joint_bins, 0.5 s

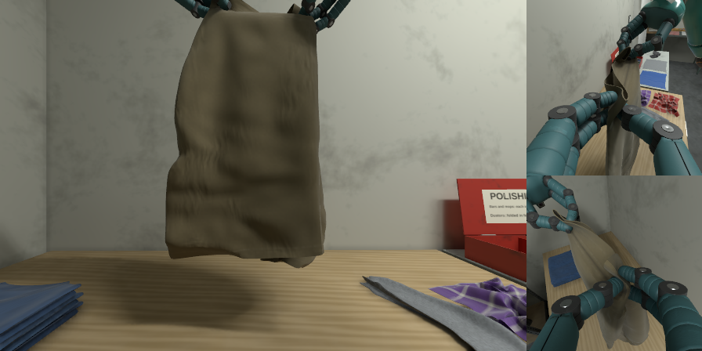R joints 105 51 -29 67 104 -85 76, 550 -75 1409, 36 78 -52, 91 -42 0, 0, tips 0 2 143, 12 12 148, -12 18 144. L joints 105 65 -46 80 -55 62 -114, 530 74 1411, 36 -86 -36, -93 -34 -10, 0, tips 0 6 146, 12 -5 146, -12 -5 148. Torso joints 482. Base. Head 0 0. Camera 198 0 1110, 100 0 0, 0 -100 0

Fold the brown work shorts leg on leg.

128 127 128 128 128 129 128 0 128 128 128 128 128 128 128 128 128 128 128 128 128 128 128 128 0 128 128 128 128 128 128 128 128 128 128 128 128 128 128 128
